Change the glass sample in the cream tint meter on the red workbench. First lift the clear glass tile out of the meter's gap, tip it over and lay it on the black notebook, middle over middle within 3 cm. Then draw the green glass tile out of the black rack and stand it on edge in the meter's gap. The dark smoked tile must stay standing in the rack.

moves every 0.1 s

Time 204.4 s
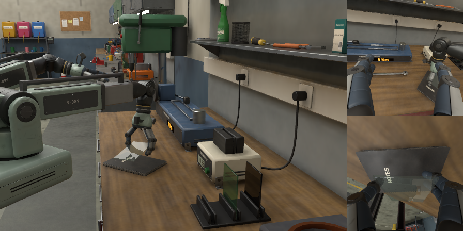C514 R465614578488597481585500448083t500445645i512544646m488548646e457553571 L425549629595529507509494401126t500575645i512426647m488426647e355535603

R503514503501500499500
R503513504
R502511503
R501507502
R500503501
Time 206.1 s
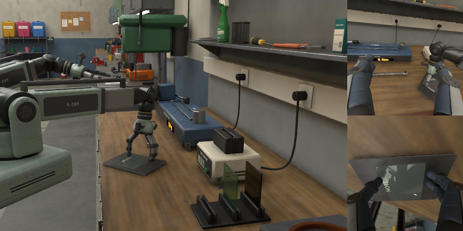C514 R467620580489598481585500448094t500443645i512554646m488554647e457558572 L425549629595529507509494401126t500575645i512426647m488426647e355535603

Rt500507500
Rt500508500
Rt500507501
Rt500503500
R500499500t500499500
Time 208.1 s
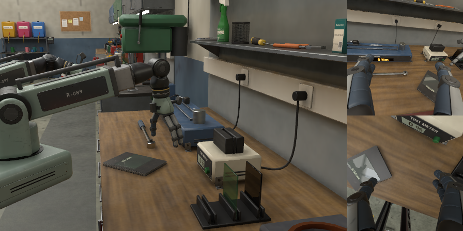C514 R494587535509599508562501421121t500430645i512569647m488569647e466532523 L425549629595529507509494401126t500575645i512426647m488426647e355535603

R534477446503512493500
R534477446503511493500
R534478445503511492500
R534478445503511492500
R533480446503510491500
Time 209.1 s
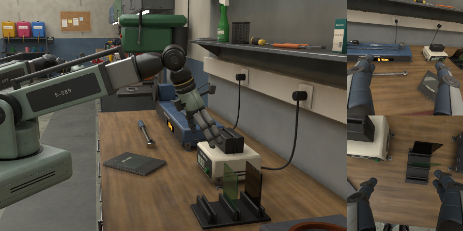C514 R523572490537592512536498407122t500430645i512569647m488569647e476522485 L425549629595529507509494401126t500575645i512426647m488426647e355535603

R521504468504505487500
R518512472504505486500
R513525479506505484500
R509535485507505483500
R506540489507506484500
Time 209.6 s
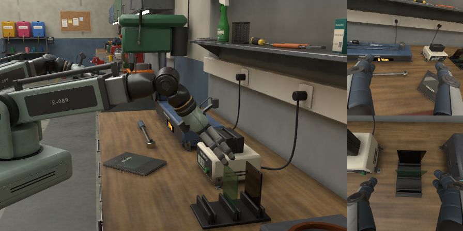C514 R530581479558580516529499404122t500430645i512569647m488569647e472534474 L425549629595529507509494401126t500575645i512426647m488426647e355535603

R505537490506507486500
R506526490504506490500
R506514491502504494500
R504505494
hold
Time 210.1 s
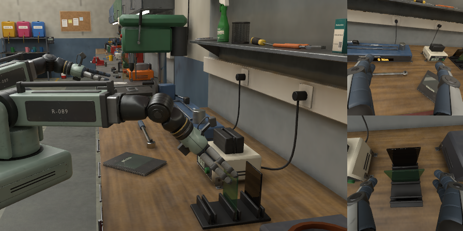C514 R533590476568572516522500402122t500430645i512569647m488569647e467547471 L425549629595529507509494401126t500575645i512426647m488426647e355535603

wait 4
R500499501
R500499502
hold
hold
hold
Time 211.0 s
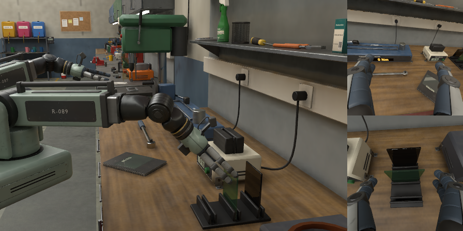C514 R533590476568572515522500402122t500430645i512569647m488569647e467547471 L425549629595529507509494401126t500575645i512426647m488426647e355535603

R505506502t500506500i500495500m500495500
R510514503
R517524505i500495500
R520528505t500503500i500495500m500496500
R518526505i500495500m500496500
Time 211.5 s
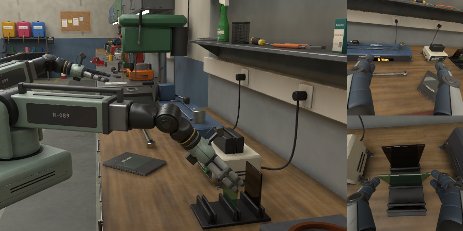C514 R539598477568572515522500402108t500437645i512562647m488563647e472552472 L425549629595529507509494401126t500575645i512426647m488426647e355535603

R514520505t500502500i500495500m500496500
R508511503t500503500i500495500m500496500
Rt500503500i500495500m500496500
Rt500503500i500495500m500496500
Rt500503500i500495500m500496500
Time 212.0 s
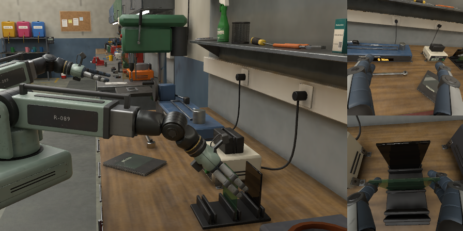C514 R542603478568572515522500402099t500440646i512555647m488557647e476557472 L425549629595529507509494401126t500575645i512426647m488426647e355535603

Rt500503500i500495500m500496500
Rt500503500i500495500m500495500
Rt500499500i500495500m500501500
Ri500495500m500501500
Ri500495500
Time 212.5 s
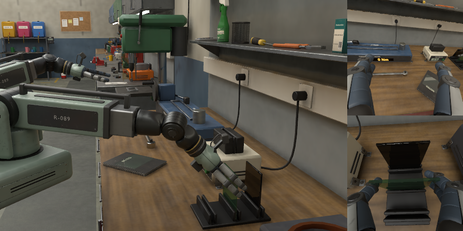C514 R542603478568572515522500402094t500441645i512547646m488557647e476557472 L425549629595529507509494401126t500575645i512426647m488426647e355535603

Ri500495500
Ri500499500
Rt500507500i500498500m500497500
Rt500512501i500495500m500494501
Rt500514501i500492500m500491501
hold
R500497501i500491500m500490501
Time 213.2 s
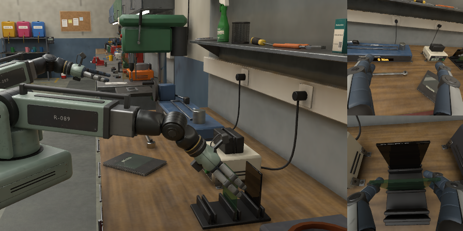C514 R542603478568572515522500402089t500445646i512546646m488556647e476557472 L425549629595529507509494401126t500575645i512426647m488426647e355535603

R500489501500501500500i500491500
R500478501
R499462501500501499500
R499448502500501497500
R499439505499501495500
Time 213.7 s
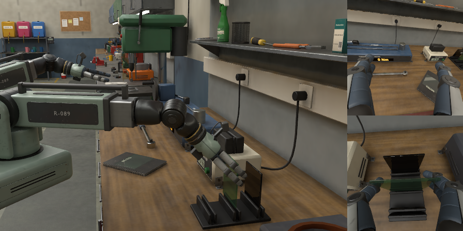C514 R542594478568572515521500402089t500445646i512545646m488556647e475548473 L425549629595529507509494401126t500575645i512426647m488426647e355535603

R500436510499502493500
R502438519500502492500
R503442529500501493500
R505451540500500495500
R506460550501500497500
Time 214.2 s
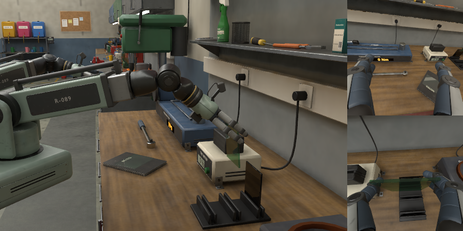C514 R543565487576564512519497402089t500445646i512545646m488556647e473531481 L425549629595529507509494401126t500575645i512426647m488426647e355535603

R507473557502499500500
R507482560
R507490560501500503500
R507493558501500503500
R507494555501500503500
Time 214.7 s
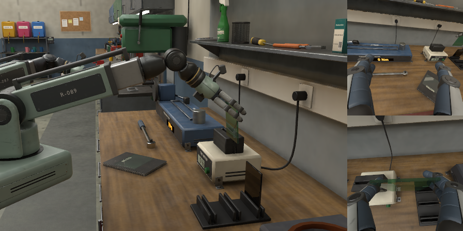C514 R546558510574565514519499402089t500445646i512545646m488556647e478524501 L425549629595529507509494401126t500575645i512426647m488426647e355535603

R506495553501500502500
R505496550501499502500
R505497547501499502500
R505498544
R505499541500499502500
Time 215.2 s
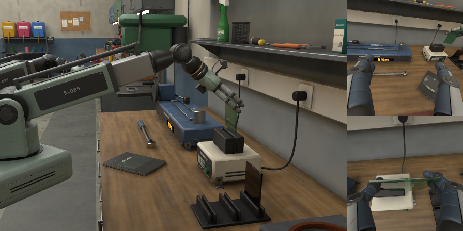C514 R550557535572568515519501402089t500445646i512545646m488556647e483522518 L425549629595529507509494401126t500575645i512426647m488426647e355535603

R504501537500498502500
R504503533
R503506528499499502500
R503509523499499502500
R502512516499499503500
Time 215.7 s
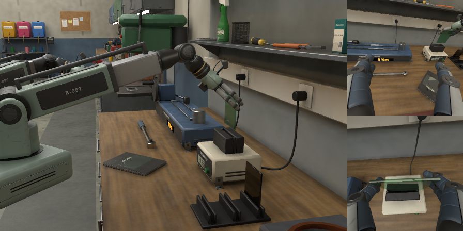C514 R552559549570570515521501402089t500445646i512545646m488556647e487522530 L425549629595529507509494401126t500575645i512426647m488426647e355535603

R501513510499500502500
R500509505
hold
hold
R499499500500500501500
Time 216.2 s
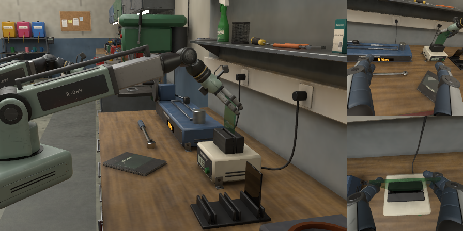C514 R552563551568571515521500402089t500445646i512545646m488556647e488525532 L425549629595529507509494401126t500575645i512426647m488426647e355535603

hold
hold
R499502500
R498506501500499499500
R498510501
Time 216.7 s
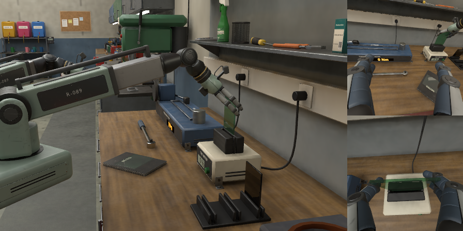C514 R552564551568572515521500402089t500445646i512545646m488556647e488525532 L425549629595529507509494401126t500575645i512426647m488426647e355535603

R498512501
R499515500
R499519500
R499524500
R499526500
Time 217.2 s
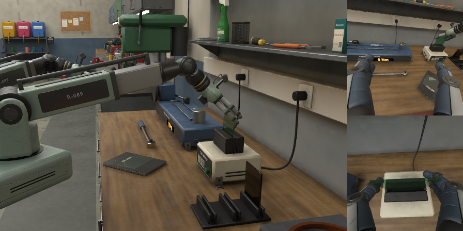C514 R552572552568571515522500402089t500445646i512545646m488556647e487532532 L425549629595529507509494401126t500575645i512426647m488426647e355535603

R499525500
R499521500
R499513500
hold
hold
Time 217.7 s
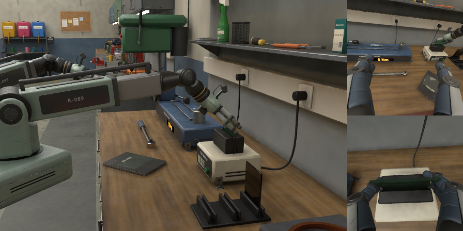C514 R552580552568571515522500402089t500445646i512545646m488556647e487539532 L425549629595529507509494401126t500575645i512426647m488426647e355535603

Rt500508500i500494500m500493500
Rt500503500i500498500m500498500
R499499500t500499500i500501500m500501500
Rt500497500i500503500m500503500
R498498500t500495500i500505500m500505500
R498497500t500484500i500525500m500517500
R494493499t500481499i500530499m500514500
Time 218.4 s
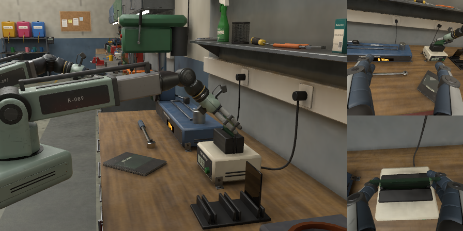C514 R551580551568572515522500402113t500433646i512560647m488567647e487539532 L425549629595529507509494401126t500575645i512426647m488426647e355535603

R489487498t500487500i500521500m500511500
R481479496
R474472494
R468466493
R465463492
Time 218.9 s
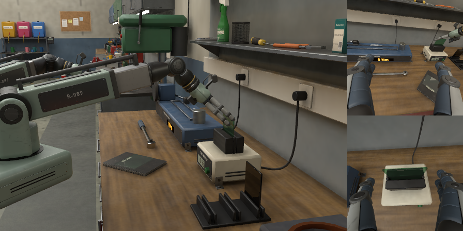C514 R541569549568571515522500402126t500424645i512575646m488574647e478531530 L425549629595529507509494401126t500575645i512426647m488426647e355535603

R466464493
R470469493
R477476495
R484483497
R491490499
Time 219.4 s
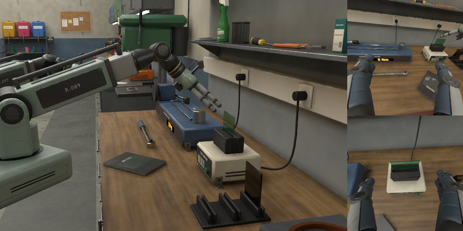C514 R530558547568571515522500402126t500424645i512574646m488574647e467522527 L425549629595529507509494401126t500575645i512426647m488426647e355535603

hold
R499498500
hold
hold
hold
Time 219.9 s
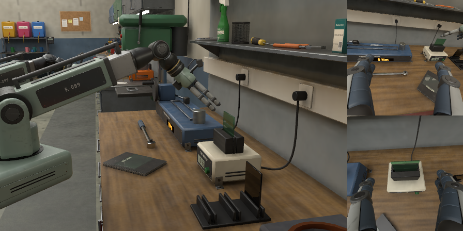C514 R529557547568572515522500402126t500424645i512574646m488574647e466521527 L425549629595529507509494401126t500575645i512426647m488426647e355535603

hold
R500499499
hold
hold
hold
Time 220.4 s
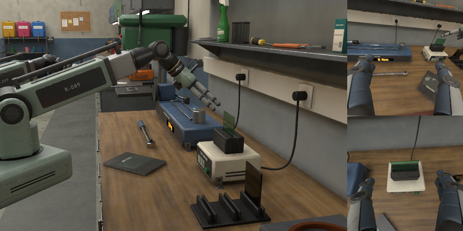C514 R529557546568572515522500402126t500424645i512574646m488574647e466521526 L425549629595529507509494401126t500575645i512426647m488426647e355535603

hold
hold
hold
hold
hold
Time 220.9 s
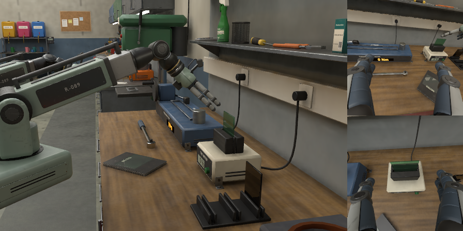C514 R529557546568572515522500402126t500424645i512574646m488574647e467521526 L425549629595529507509494401126t500575645i512426647m488426647e355535603

hold
hold
hold
hold
hold
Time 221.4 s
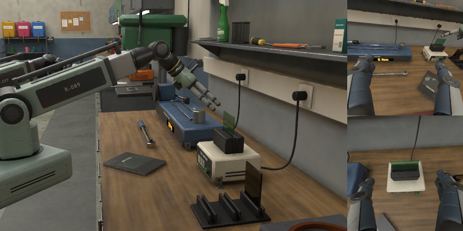C514 R529557546568572515522500402126t500424645i512574646m488574647e466521526 L425549629595529507509494401126t500575645i512426647m488426647e355535603

done
